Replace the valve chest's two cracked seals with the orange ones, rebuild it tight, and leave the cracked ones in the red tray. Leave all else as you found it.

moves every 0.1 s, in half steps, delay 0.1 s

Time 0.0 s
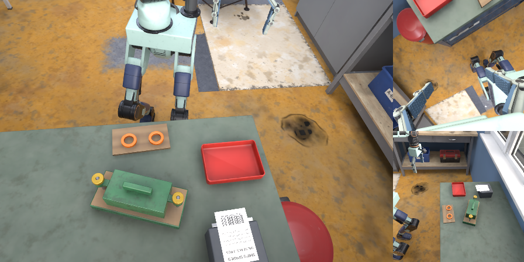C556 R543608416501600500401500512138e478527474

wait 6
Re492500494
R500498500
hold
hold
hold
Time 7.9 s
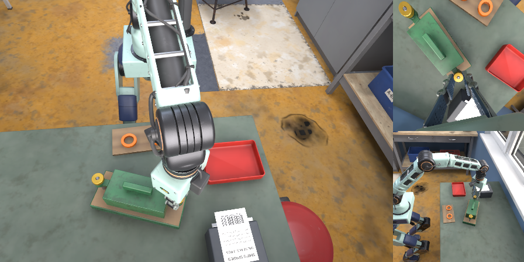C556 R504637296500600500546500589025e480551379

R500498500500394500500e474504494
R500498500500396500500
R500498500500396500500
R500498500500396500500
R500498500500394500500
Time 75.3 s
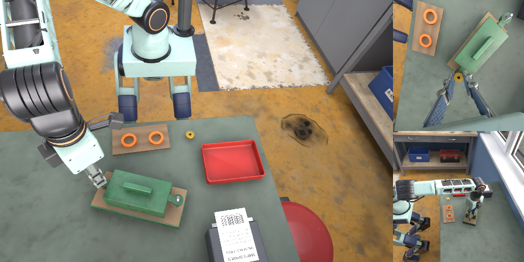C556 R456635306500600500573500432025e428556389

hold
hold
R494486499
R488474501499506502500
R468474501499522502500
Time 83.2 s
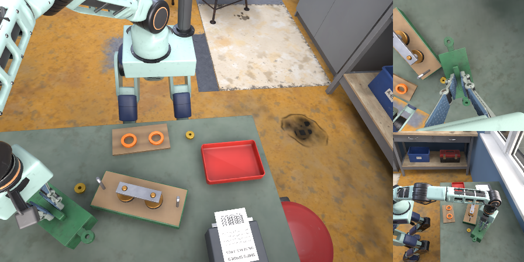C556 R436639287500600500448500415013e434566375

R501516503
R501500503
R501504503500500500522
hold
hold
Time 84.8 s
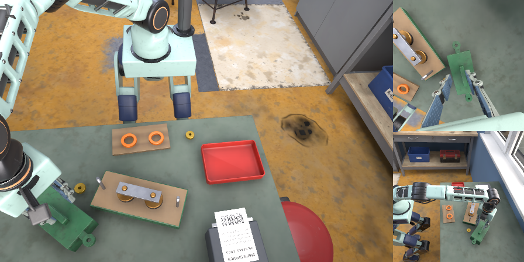C556 R441636289500600500452500412042e435563376

R578482524500482500500
R565492522501486498500
R571504523501484498500
R584514525500480500500
R586518526500480500500
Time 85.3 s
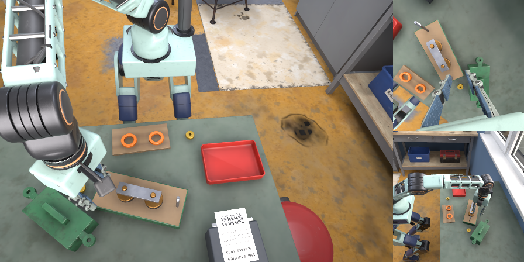C556 R462632296500600499467499406042e441556381

R578518524501482498500
R556512518501488498500e509498496
R535508511500492500500
R515504506
hold
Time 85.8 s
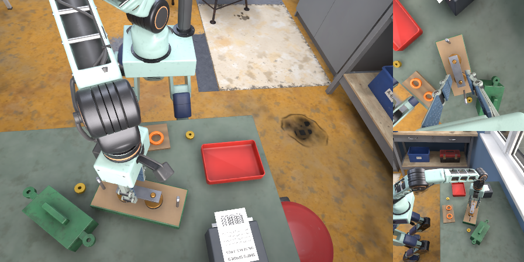C556 R479636301499600499480499402042e445553381

R502500501501500498500
R500500500
hold
hold
hold
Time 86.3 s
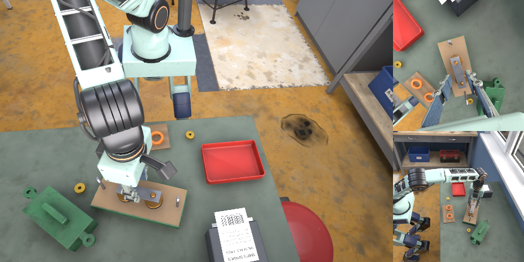C556 R480636301500600500481500402042e445553381

R498508499
R498518499
R498528499
R500528500
R500524500
R500518500
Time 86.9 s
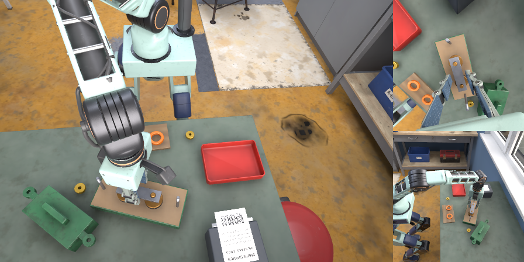C556 R480641301500600500481500402042e444555380

hold
R500502500
R500500500500500500460
R500500500500500500460
R500500500500500500461
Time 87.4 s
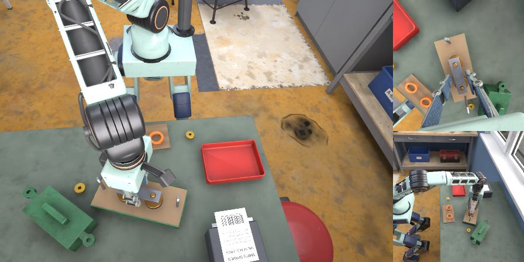C556 R480644301500600500481500402038e444555380

hold
hold
hold
hold
hold
R500486500
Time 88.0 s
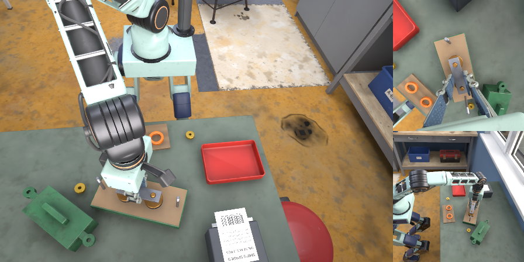C556 R480644301500600500481500402027e444555380

R502470501500502500500
R512460511500510500500
R527464523500522500500
R546486542500540500500
R561512556500558500500
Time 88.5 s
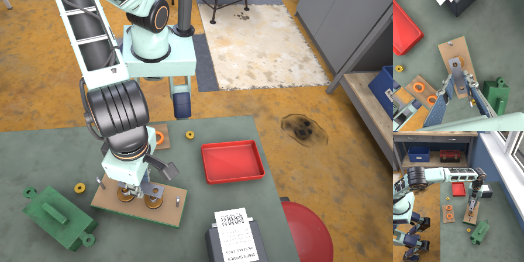C556 R483637304500600500473500404027e446551382

R569532562500564500500e533472524
R570542561502562501500
R566552556501558498500
R556560549501550498500
R535562533501534498500
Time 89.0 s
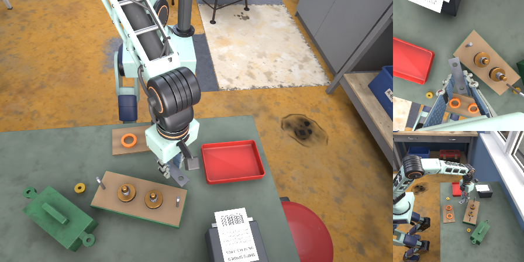C556 R500646319499600500426499433027e456544388

R517558515501516498500
R504542505
R502526501
R500512500
R498504499500500500515
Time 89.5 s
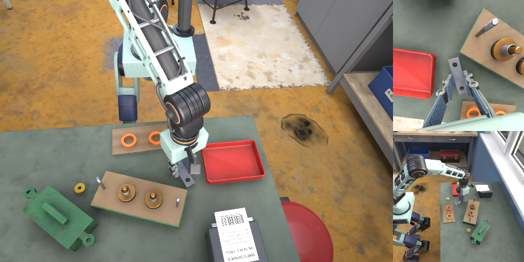C556 R505659324500600500416500446027e459546385

hold
hold
hold
hold
hold
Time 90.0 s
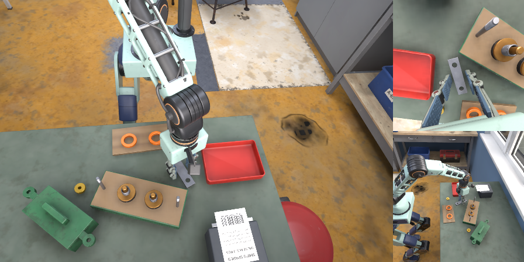C556 R505660324500600500416500446042e459546385

R500486500
R496466498500498500490
R478444486497486501488
R456434473500470500500
R433436459500456500500e457504505
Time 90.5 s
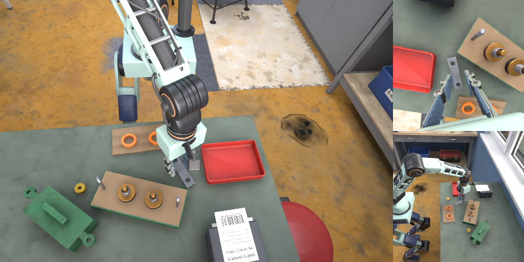C556 R502651322500600499420499440031e458544388

R419446452502446501500
R413456446502442501500
R413462446500442500500
R419472452499446502500
R431482460499454502500
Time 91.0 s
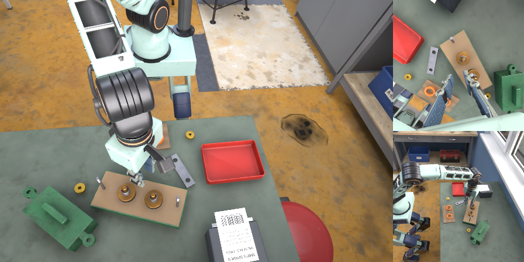C556 R480638309500600500459500409030e447547387

R455492470499468502500
R473498482500482500500
R488498492500490500500
R495500497
R498500499499500502500
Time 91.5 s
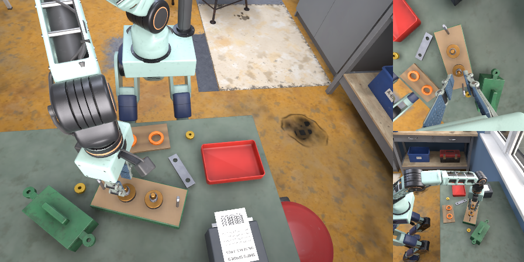C556 R471636303500600500481500402030e441552384

hold
hold
hold
R500508500
R499518502
R499528502e489510495
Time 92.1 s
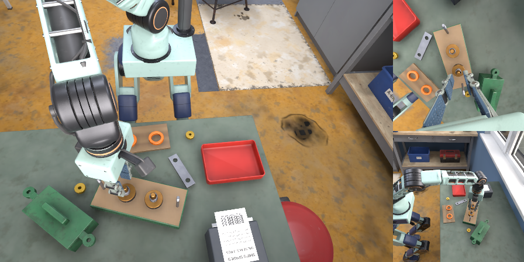C556 R471636303500600500481500402030e442552384

R500530500
R500524500
R500516500
R500508500
hold
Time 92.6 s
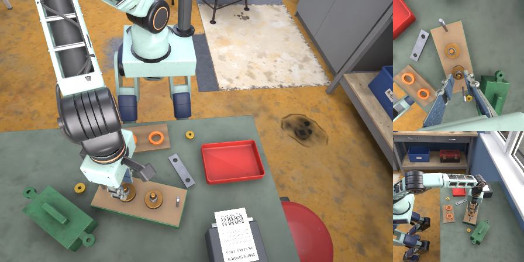C556 R471643303500600500481500402030e440554383

hold
R500500500500500500470
hold
hold
hold
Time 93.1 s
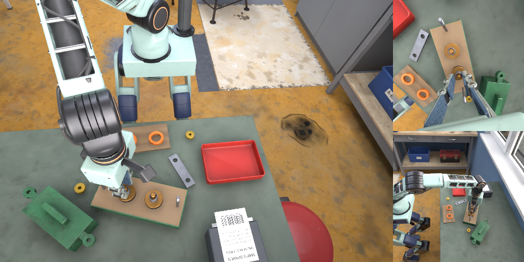C556 R471643303500600500481500402017e440554383

hold
hold
hold
hold
R499484502
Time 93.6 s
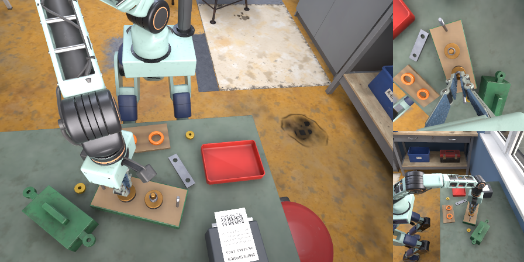C556 R471643303500600500481500402011e440554383

R496464503
R485436512
R469420525
R448428541
R432456553
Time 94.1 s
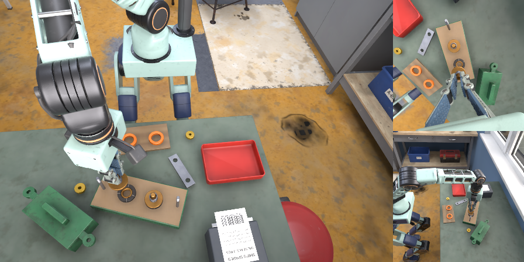C556 R466629307500600499481499402011e440549389

R430504554
R433544551e467490546
R441572544
R449584539
R464578527
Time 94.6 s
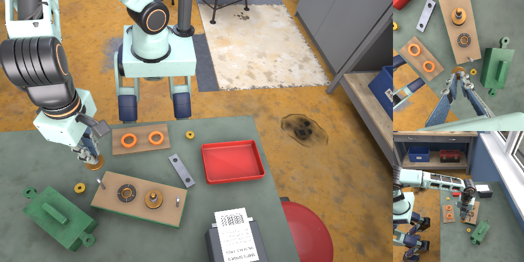C556 R449637320500600500480500402011e433543403

R478566516
R492546507
R497528501
R500514500
R500506500500498500519
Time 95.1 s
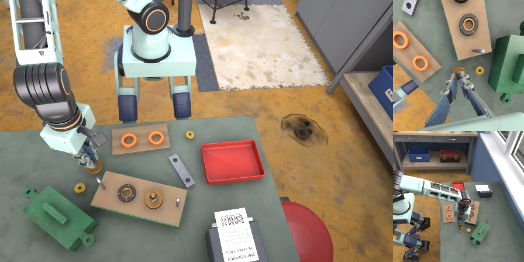C556 R445651323500600500480500402011e429546402

hold
R500500500
hold
hold
hold
R500484500
